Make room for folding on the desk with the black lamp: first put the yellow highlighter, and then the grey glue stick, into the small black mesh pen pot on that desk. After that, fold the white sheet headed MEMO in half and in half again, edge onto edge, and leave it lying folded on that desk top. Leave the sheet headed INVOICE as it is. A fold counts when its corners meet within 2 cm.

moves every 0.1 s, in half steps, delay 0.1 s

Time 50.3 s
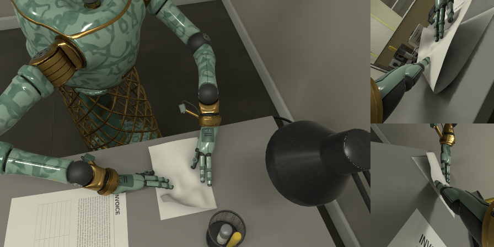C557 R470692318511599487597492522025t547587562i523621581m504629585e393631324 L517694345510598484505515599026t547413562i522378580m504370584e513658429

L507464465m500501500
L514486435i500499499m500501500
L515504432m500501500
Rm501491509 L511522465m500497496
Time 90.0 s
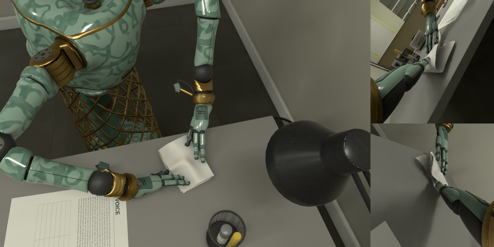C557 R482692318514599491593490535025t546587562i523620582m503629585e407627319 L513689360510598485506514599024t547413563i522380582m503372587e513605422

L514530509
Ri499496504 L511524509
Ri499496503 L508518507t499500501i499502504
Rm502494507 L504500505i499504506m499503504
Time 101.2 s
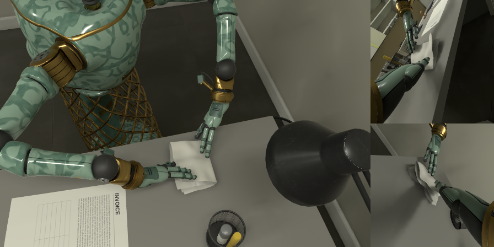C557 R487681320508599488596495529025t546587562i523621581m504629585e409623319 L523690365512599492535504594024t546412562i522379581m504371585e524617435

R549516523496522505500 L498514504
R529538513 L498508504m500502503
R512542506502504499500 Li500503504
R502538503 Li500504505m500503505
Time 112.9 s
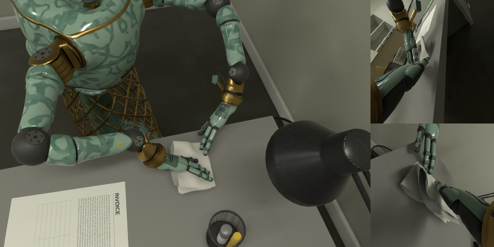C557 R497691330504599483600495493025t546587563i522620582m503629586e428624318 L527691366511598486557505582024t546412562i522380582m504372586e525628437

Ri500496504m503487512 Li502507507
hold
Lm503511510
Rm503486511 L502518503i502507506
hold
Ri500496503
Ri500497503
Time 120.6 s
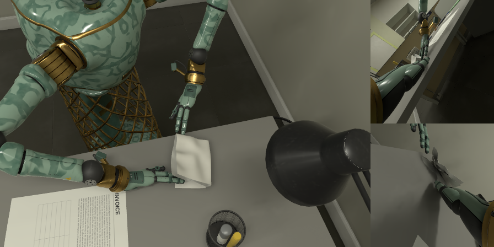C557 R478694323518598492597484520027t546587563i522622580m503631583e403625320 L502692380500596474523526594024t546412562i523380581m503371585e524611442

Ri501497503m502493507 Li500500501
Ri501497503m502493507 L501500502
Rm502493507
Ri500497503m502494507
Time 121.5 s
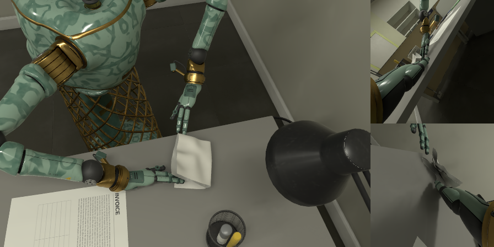C557 R478694323519598492597483520025t546587563i523620582m503629585e403625320 L503691380501596474518526595024t546412562i523380582m503371585e523610440

Ri500499499 L503496470500484500500
Ri501498500m502492508 L509486461
L517476458i500500501
Ri500499501 L525466459
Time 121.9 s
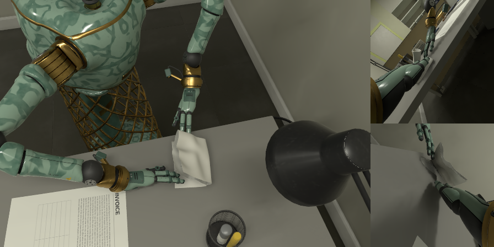C557 R478694323519598492597483520025t546587563i523620580m504630584e403625320 L504690374504597474507525596024t546412562i523380581m503371585e520608433

Ri500499502m502491509 L531464458
Ri500500501 L533468451497498500500
Ri500499502m501491510 L537476446
Ri499498503m502490510 L543486447
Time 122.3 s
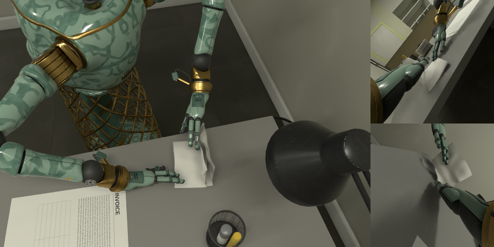C557 R478694323518598492597483520025t546587563i523620580m504630584e403625320 L510683363504596474507526596024t546412562i523380582m503371585e518605432

Ri499498504 L549496452
L553506461
Rm502490510 L554512475
L549514486i500500499
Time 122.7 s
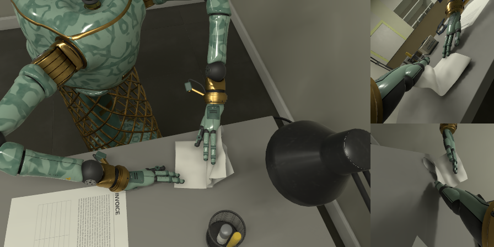C557 R478694323519598492597483520025t546587563i523620581m504629585e403625320 L520682352504596474507526596024t546412562i523380582m503371585e520613430

Rm502490510 L539512496
L520506500
hold
hold
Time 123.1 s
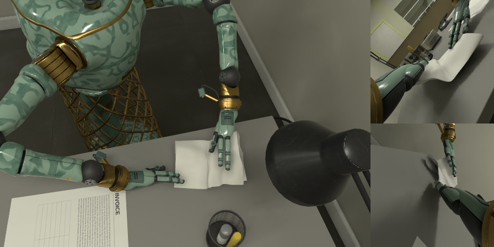C557 R478694323519598492596483520025t546587563i523620582m503629585e402625320 L528684350504596474507526596024t546412562i523380581m504371585e523621431

Ri499498502
Rm502490510
L503506498
L513518488
L521530482
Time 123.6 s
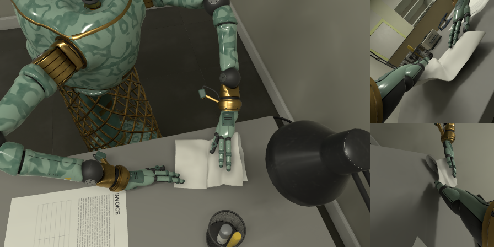C557 R478694323519598492596483520025t546587563i522620582m503629585e402625320 L529685349504596473507526596024t546412562i523380581m504371585e523622431

L524534485500500500500
L519534491
Rm503490510 L514532495
L510528497i500500501
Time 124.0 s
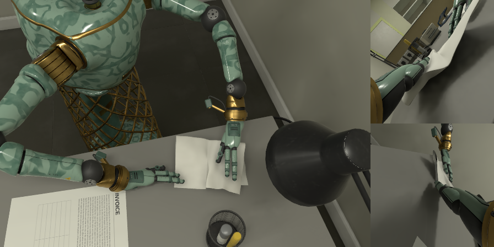C557 R478694323519598492596483520025t546587563i522620581m503629585e402625320 L534692346504596474507526596024t546412562i523380581m503371585e521633427

Rm503489510 L507524500
L506518501t500501501
L504512502
hold
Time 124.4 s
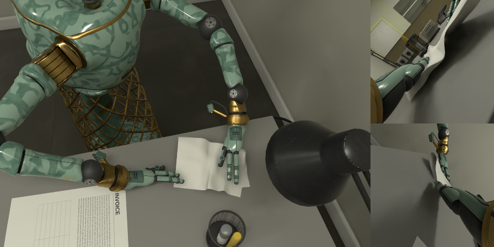C557 R478694323519598492596483520025t546587563i522620582m503629586e403625320 L535696345504596473507527596026t546412562i523378580m504370583e519639426

Rm503490510 Li499502502m500502503
Lt501500500i499503503m499503504
L502504503
L507504502i499503504m499504505
L512504503
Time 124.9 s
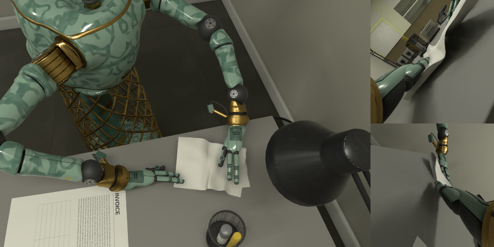C557 R478694323519598492597483520025t546587563i522620581m503629585e403625320 L536697345504596472507527596026t547413562i523378580m504369583e519640426

L515504504i499503504m499505505
Ri499499502 L517504503m498505506
Rm503489511 L518504504i498504504
L515504504t499500501m497505506
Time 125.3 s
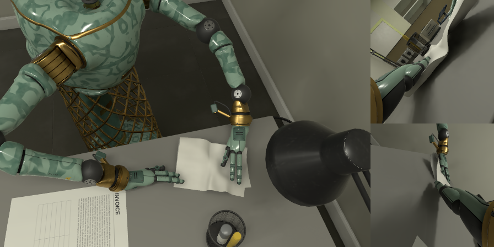C557 R478694323519598492597483520025t546587563i522621581m504629585e403625320 L538696345504596472508527596026t548413562i524379581m505370584e518642424

Ri499499500 Lt498500501
Li497503503
Ri499500499 Lm496506505
R496508501i499500500
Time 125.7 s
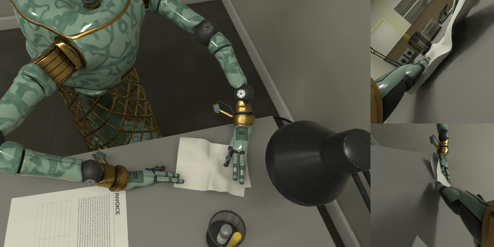C557 R478694323519598492597483520025t546587563i522620582m504629586e403625320 L540696345504596472508528596025t547413563i523380581m505370585e517643424

L505496504t499499500
Ri500500499 L504474505m497506506
Ri500500498 L489462498
Ri500500498 L456470487t501500500i501499499m500500501
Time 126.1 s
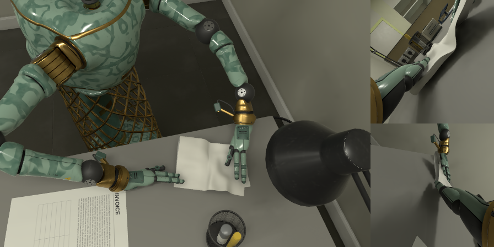C557 R478694323519598492596483520025t546587563i522620582m504629586e403625320 L540694346504596473508527596022t546413563i521382583m502375589e518640425

Ri500500498 L440492482i502498498m502497497
Ri500501497m503488510 L453512487m502496496
Ri500501496 L474526494t501500500m502496496
Ri500502494 L488532501t500500499
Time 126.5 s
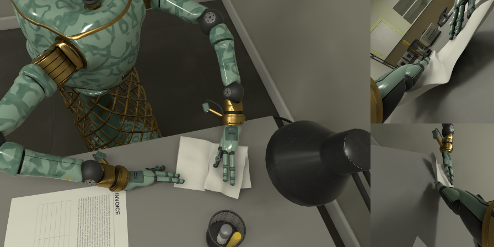C557 R478694323519598492596482520025t546587563i522620582m504629586e402625320 L531692342504596474507526596023t547413563i522380582m503374588e519633424

Ri500502495 L495520504i500499499
R494506502i500499502 L497486502
Ri500498504 L484464502t499500501m500501501
Ri500497505m503489511 L456468505t500500501
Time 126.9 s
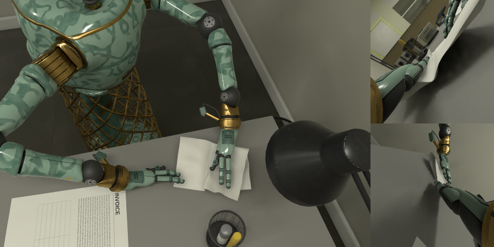C557 R478694323519598492597483520026t546587563i522622577m504629585e402625320 L530694342504596473507526596025t547413562i522379581m504371585e519635423

Ri500499502 L441488508t499500500
L454512509
Rm502488511 L474528504
Rm502488512 L490534503t501500500
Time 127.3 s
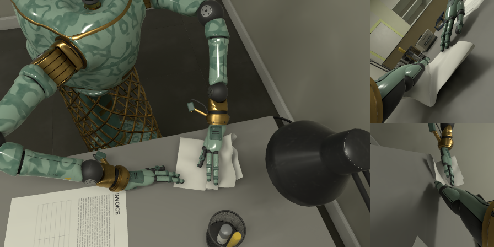C557 R478694323519598492597483520025t546587563i522621581m504629585e402625320 L520692343505596473507526596025t546413562i522379581m504371586e518625422

L498524504i500503503
L500494503i499505506
L501470512i499505506
L502470536
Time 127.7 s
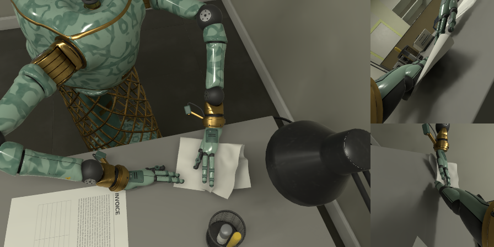C557 R478694323519598492597483520025t546587563i522621581m504629586e402625320 L518694343504596473507527596025t547413562i523379580m504371585e518627421

L501488549i500500501
L500510537i500499499
Rm502488511 L500526520
R494508499 L500534507
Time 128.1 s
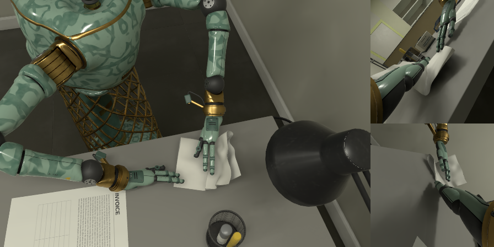C557 R478694323519598492596483520025t546587563i522620582m504629586e402625320 L519692351504596473507526596024t547413562i522380582m504371586e520621426

Li500499499
L498490501
L500464507
L507446517
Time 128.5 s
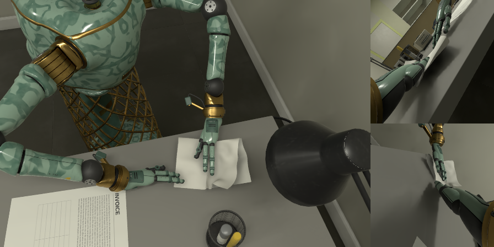C557 R478694323519598492596483520025t546587563i522620582m504629586e402625320 L519695351504596473507527596025t547413562i522379581m503370584e521623426

Rm502488511 L515440531
L525448544
L525460548
Rm501488511 L521472539
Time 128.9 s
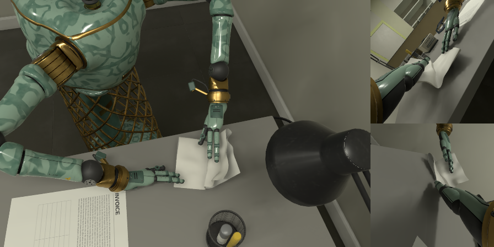C557 R478694323519598492596483520025t546587563i522620581m504629586e402625320 L522683357504596474507526596025t547413562i522379581m504371586e522613434

L513484525
L504494512
Ri501500500
hold
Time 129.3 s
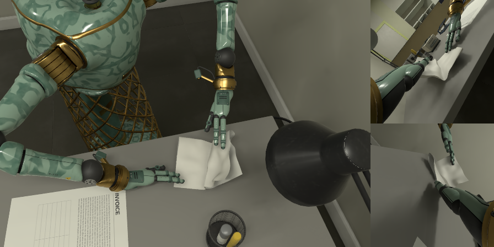C557 R478694323519598492596483520025t546587563i522620581m504629586e402625320 L526679363504596473507526596025t547413562i522379581m504371586e524611441

hold
hold
L484502485508502497500
L465506466515504494500
L452508451520506490500
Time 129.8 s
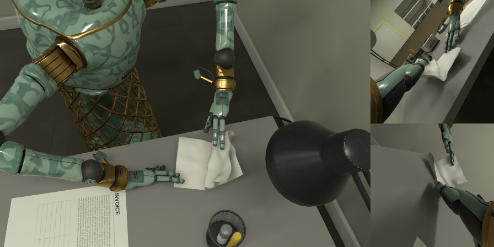C557 R478694323519598492596483520025t546587563i523621581m503629586e402625320 L524679362505597476508524597025t547413562i522379581m504371586e523610438

Rm502489511 L447514445521506487500
Ri499500500 L459526453517504490500
R496506501500500507500 L475536466509502496500
R497506502 L487542479502502499500
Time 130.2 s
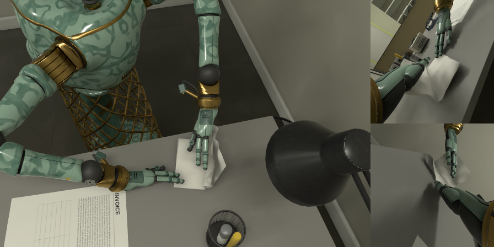C557 R478694323519598492596483520025t546587563i523621581m504630585e402625320 L515683351512599490513508599025t547413562i522379581m504371586e510605419

Rm501487512 L495544486
L509530491
L522512496500500500500
L528504502
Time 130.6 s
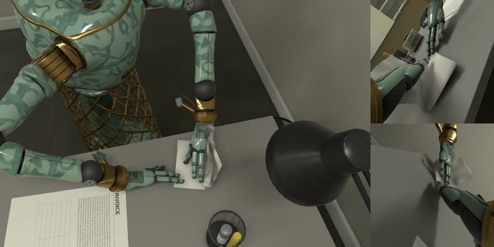C557 R478694323519598493596483520025t546587563i522621581m504629585e403625320 L514691347512599491514507599025t547413562i522379581m504371586e509613414

L530502503
L528502502
L528502502
L526502501m498501501
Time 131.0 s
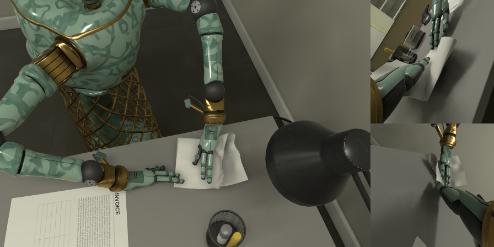C557 R478694323519598493596483520025t546587563i522621581m504629586e403625320 L520692347512599491514507599025t547413562i522379581m505371585e513617417

L524504502
L514504502m498501502
hold
Li499501501
